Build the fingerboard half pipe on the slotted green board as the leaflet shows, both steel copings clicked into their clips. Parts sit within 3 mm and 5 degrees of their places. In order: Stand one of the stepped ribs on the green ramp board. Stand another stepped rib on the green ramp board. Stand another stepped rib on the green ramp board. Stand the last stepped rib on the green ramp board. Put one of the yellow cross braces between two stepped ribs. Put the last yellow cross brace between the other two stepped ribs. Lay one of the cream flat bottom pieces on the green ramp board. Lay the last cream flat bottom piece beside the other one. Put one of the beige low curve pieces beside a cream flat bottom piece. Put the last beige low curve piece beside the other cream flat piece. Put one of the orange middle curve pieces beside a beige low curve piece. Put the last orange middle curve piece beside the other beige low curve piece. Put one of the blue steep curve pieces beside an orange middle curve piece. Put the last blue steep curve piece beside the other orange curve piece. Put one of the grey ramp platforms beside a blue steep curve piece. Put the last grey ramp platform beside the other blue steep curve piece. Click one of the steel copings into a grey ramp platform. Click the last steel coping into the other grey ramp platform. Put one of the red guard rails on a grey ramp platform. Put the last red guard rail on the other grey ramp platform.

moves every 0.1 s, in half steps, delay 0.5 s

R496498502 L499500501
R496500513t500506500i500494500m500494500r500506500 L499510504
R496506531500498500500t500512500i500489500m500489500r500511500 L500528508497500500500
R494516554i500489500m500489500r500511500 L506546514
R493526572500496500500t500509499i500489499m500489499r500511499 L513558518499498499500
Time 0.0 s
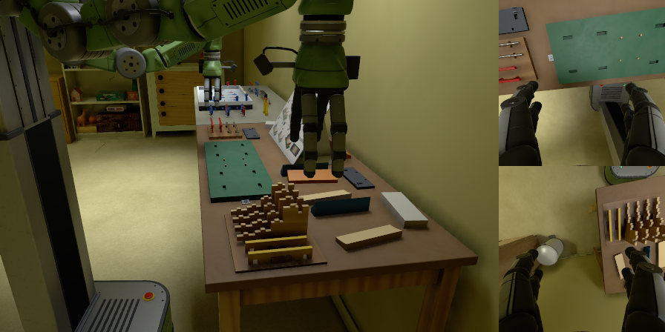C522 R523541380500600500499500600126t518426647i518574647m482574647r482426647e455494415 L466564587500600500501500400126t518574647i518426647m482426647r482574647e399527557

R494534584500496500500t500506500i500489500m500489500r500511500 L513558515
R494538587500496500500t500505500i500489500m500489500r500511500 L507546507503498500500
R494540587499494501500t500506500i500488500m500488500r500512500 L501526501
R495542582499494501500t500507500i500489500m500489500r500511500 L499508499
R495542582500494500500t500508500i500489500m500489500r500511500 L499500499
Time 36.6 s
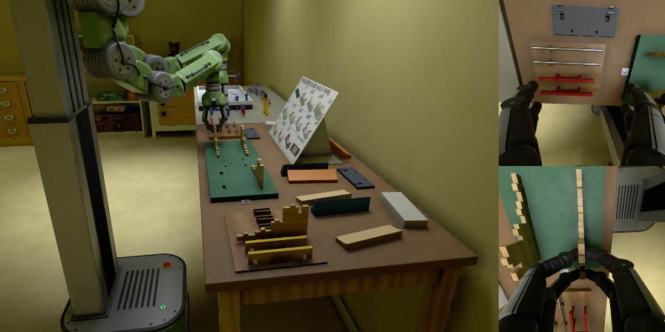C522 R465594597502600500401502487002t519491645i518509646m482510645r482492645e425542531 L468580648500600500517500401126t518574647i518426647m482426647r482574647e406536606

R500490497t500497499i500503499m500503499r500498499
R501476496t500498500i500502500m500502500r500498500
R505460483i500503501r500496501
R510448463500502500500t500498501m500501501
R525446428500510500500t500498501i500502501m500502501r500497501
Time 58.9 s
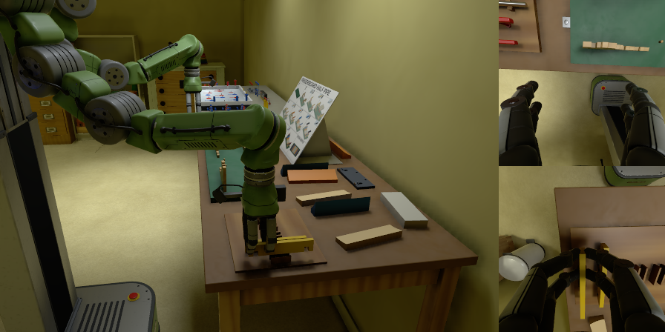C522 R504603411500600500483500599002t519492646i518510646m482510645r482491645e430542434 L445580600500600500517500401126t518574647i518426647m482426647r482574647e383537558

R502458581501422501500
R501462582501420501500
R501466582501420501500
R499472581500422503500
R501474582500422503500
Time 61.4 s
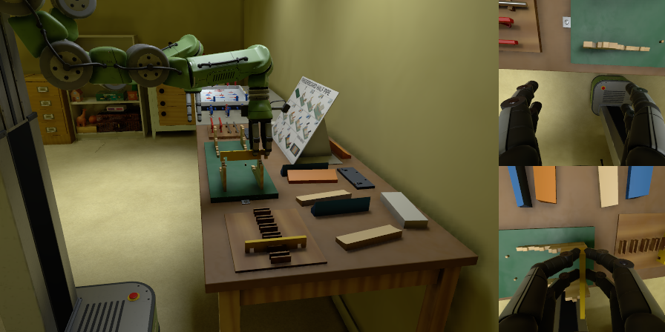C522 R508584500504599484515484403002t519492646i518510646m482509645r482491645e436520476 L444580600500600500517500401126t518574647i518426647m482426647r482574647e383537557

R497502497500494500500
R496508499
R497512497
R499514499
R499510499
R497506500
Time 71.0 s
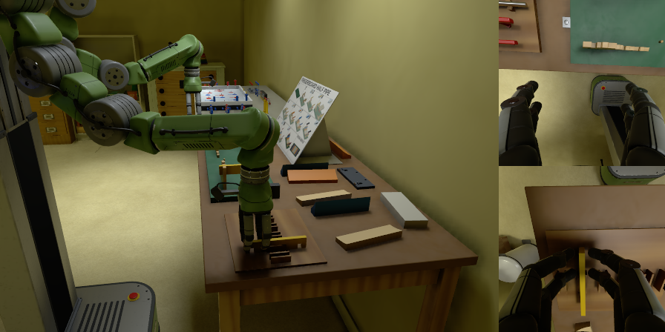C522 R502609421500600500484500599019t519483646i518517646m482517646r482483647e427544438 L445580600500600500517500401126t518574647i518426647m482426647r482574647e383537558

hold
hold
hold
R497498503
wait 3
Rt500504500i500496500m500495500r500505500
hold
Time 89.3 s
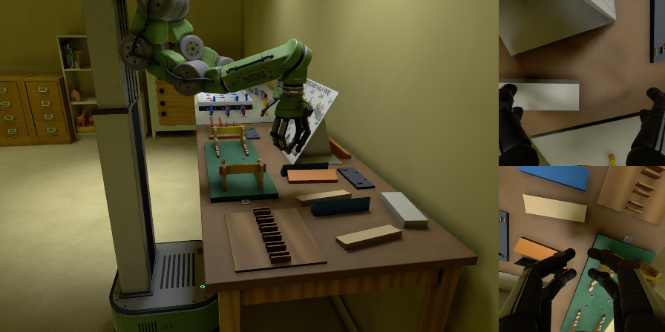C522 R529580499500600500412500453017t518483646i518516646m482517647r482483647e457534520 L540603682500600500401500515126t518596631i518404632m482404632r482596632e471541647

hold
hold
hold
B501500500
B508496500
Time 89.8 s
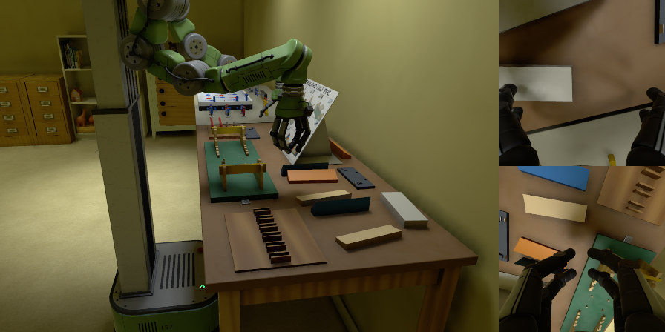C522 R529580499500600499412500453017t518483646i518516646m482517647r482483647e457534520 L538607690499600498401500515126t518596631i518404632m482404632r482596632e472539652

B520489501
B532483501
B538480501
B539479500
B533482501
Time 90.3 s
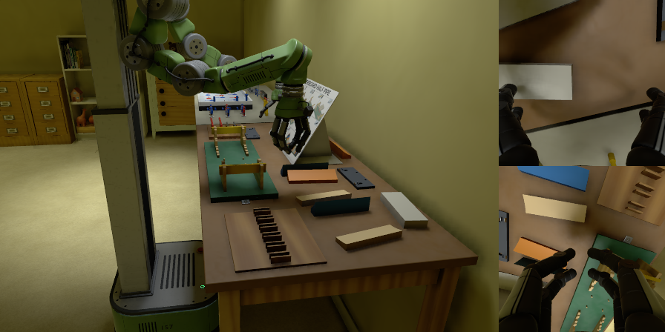C522 R529580499500600500412500453017t518483646i518516646m482517647r482483647e457534520 L539607691500600500401500515126t518596631i518404632m482404632r482596632e472539652

B521489501
hold
hold
hold
hold
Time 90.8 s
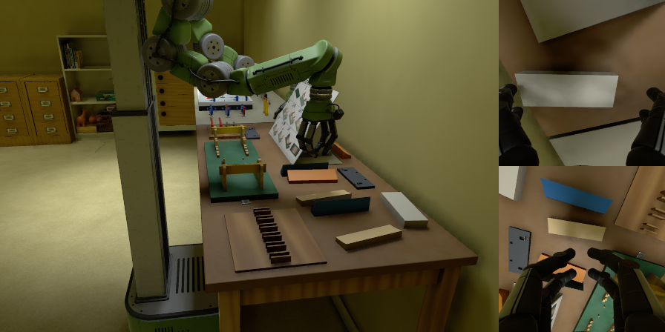C522 R550581492499600500412499453017t518483646i518516646m482517647r482483647e474534514 L559607684499600500401499515126t518596631i518404632m482404632r482596632e489539646

hold
R511506497501500501500
hold
hold
hold
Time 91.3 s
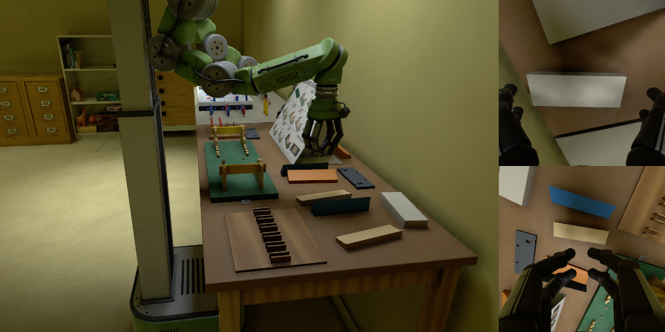C522 R551579492500600499412500453017t518483646i518516646m482517647r482483647e479534513 L560606684500600500401500515126t518596631i518404632m482404632r482596632e494540644

hold
L500494497
L504496496
L504510496
L501526499
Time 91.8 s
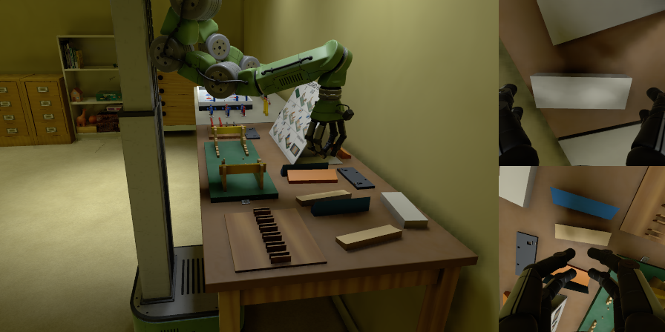C522 R552580491500600500412500453017t518483646i518516646m482517647r482483647e480534513 L561607683500600500401500515126t518596631i518404632m482404632r482596632e495539644

L497526500501498499500
L496520499
L496512499
L499506499
hold
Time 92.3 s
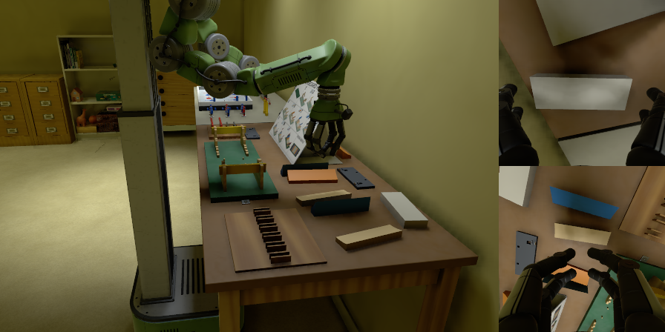C522 R552580492500600500412500453017t518483646i518516646m482517647r482483647e480534513 L562608683500600500401500515126t518596631i518404632m482404632r482596632e495539644

hold
hold
hold
Lt500498502i500503502m500503502r500497502
Lt500492507i500509506m500509506r500491506
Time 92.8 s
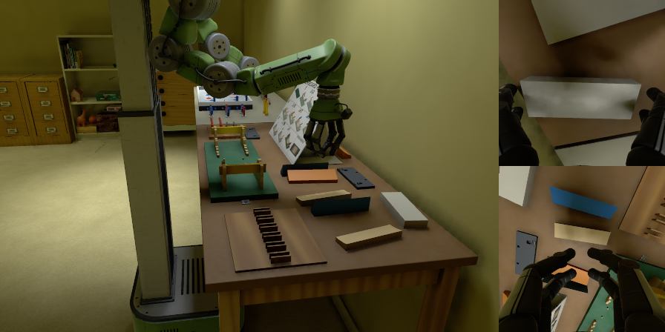C522 R552580492500600500412500453017t518483646i518516646m482517647r482483647e480534513 L561613683500600500401500514126t518596631i518404632m482404632r482596632e495540644

Lt500489509i500512508m500512508r500488508
Lt500488508i500511507m500511507r500489507
Lt500489508r500493505
Lt500499500i500504502m500504502r500496502
Lt500497501i500509505m500510505r500492504
Lt500494502i500514506m500514506r500488505
Lt500493503
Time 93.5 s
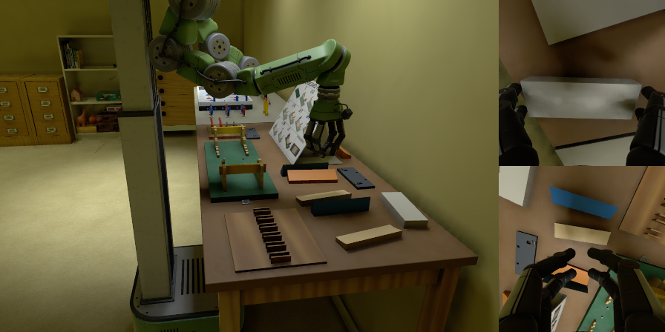C522 R552580492500600500412500453017t518483646i518516646m482517647r482483647e480534513 L561613683500600500401500514126t518589637i518410637m482410637r482590637e495540644

L497500500
Li500511505m500511505r500487506
hold
hold
L499490499
L494476503500502500500
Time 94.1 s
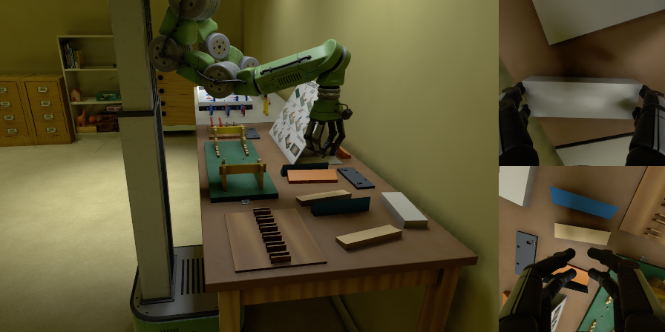C522 R552580491500600500412500453017t518483646i518516646m482517647r482483647e480534513 L562613683501600500401501514126t518587638i518414639m482414639r482587638e495540644

L473450524500514500500
L445434545500526500500
L416438562503538497500
L397452568507548495500
L386460559511560494500
L387458540517568494500
L397456506524572492500
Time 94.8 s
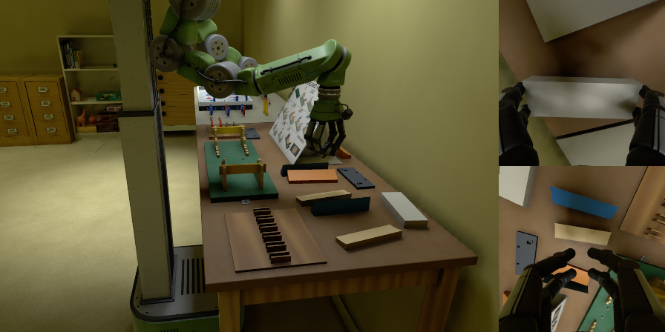C522 R552580492500600500412500453017t518483646i518516646m482517647r482483647e480534513 L558606686501600500402500521126t518587639i518414639m482414639r482587639e493540644

L411454470527574492500
L429452429528576496500
L442452400527574500500e421530408
Re503502500 L457458381523568505500e426522415
L469464374519562506500
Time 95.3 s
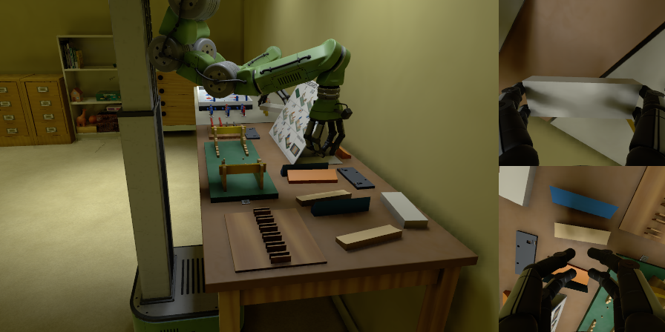C522 R552580492500600500412500453017t518483646i518516646m482517647r482483647e480534513 L531593700509599509426501567126t518587639i518414639m482414639r482587639e474548643

L478468368515556511500
L480474368509552514500
L482478366505550515500
L483482365502546515500
L483488365499544516500t500492504i500510505
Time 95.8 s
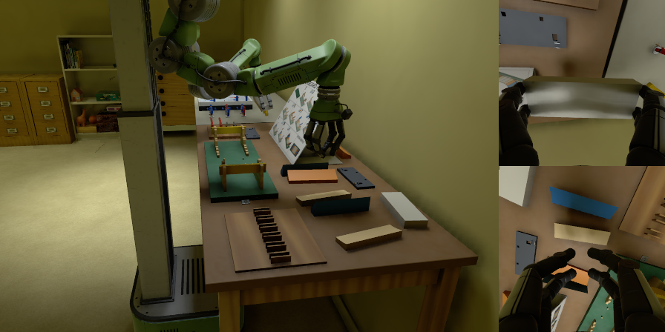C522 R552580491500600500412500453017t518483646i518516646m482517647r482483647e480534513 L515581677522595522483481597126t518587639i518414639m482414639r482587639e452557620

L483492365498544517500
L499498499500502500500
hold
L497498497500500500500
hold
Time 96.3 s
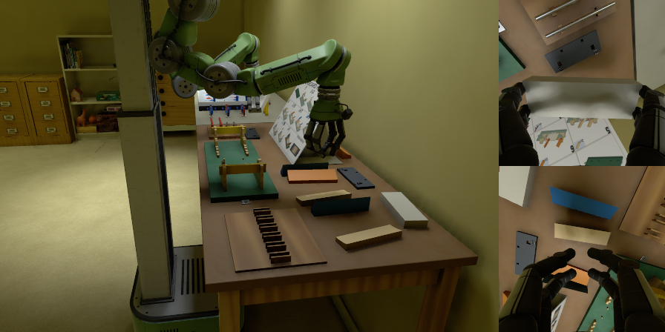C522 R552580491500600500412500453017t518483646i518516646m482517647r482483647e480534513 L510575644520596521527474593126t518587639i518414639m482413638r482587639e434553612

hold
L507504474
L520510448
L529518421
L535524399
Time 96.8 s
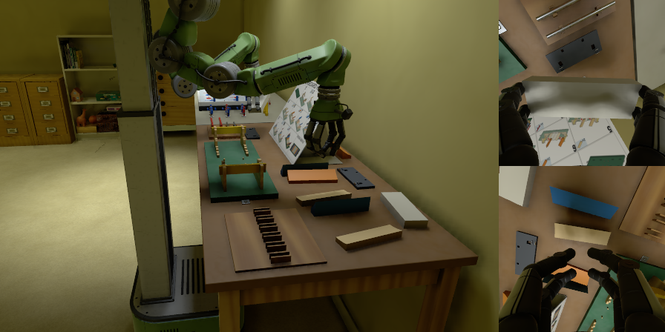C522 R552580492500600500412500453017t518483646i518516646m482517647r482483647e480534513 L511575644520596521527474593126t518586639i518413638m482413638r482587639e434553612

L535528388497504500500
L532528383496510502500
L526526380493516505500
L516524379489524509500
L498520378484536515500e538500491
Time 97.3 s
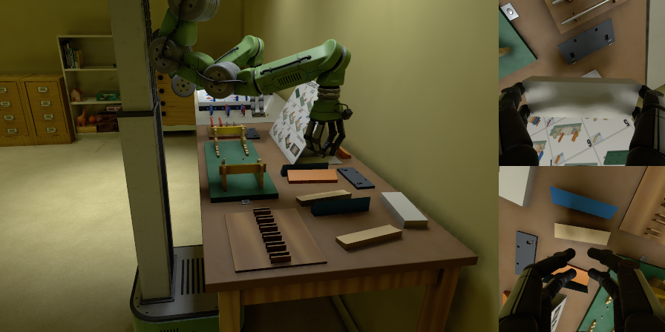C522 R552580491500600500412500453017t518483646i518516646m482517647r482483647e480534513 L514578634520596522527474593126t518586639i518413638m482413638r482587639e434553614

L477516383481546521500e529500489
L448510397483556522500
L420504413485566519500
L399504426492570512500
L391506435499568504500
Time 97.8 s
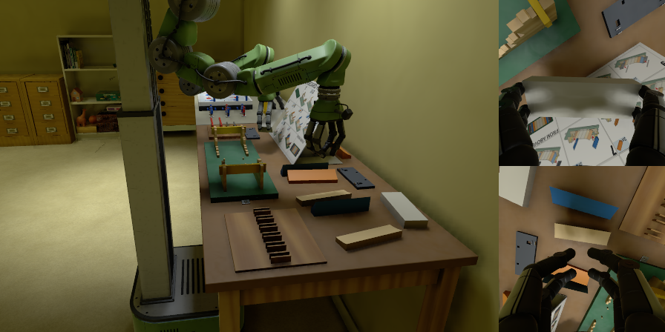C522 R552580491500600500412500453017t518483646i518516646m482517647r482483647e480534513 L522586602518597516538478590126t518586639i518413638m482413638r482587639e443552617

L397518432500564506500
L411532426500560508500
L440544426500544508500
L466550436500526506500
L486540462499512504500
